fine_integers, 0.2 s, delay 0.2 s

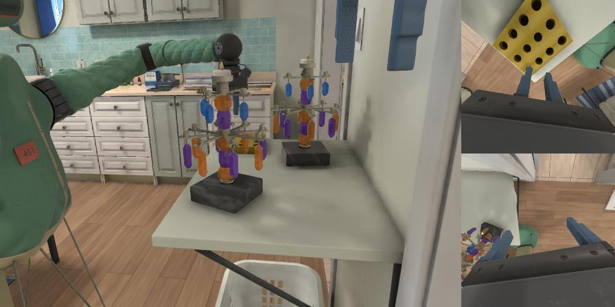R 731 -446 326, 0 0 -100, 0 -100 0, 110. L 650 318 115, 0 -1 -100, -95 -33 0, 26. Base. Camera 552 -799 345, 8 94 -32, 99 -9 -4
73101,-44593,32593,-31403,-13,32,11000,65010,31771,11512,25528,-18202,45,2588,0,0,0

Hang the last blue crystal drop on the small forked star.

73084,-44561,32615,-31406,-14,15,11000,65852,35398,9891,25215,-18756,-25,2588,3,1,4
